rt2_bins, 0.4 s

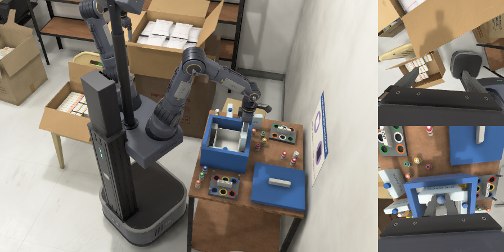R 306 -477 205, 1 -1 -100, -85 -53 0, 21. L 311 455 292, 0 0 -100, 0 -100 0, 110. Base. Camera -754 -1111 1436, 51 48 -72, 71 -71 2

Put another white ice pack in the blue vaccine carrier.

0 128 128 122 128 128 128 229 128 128 128 128 128 128 0 128 128 128
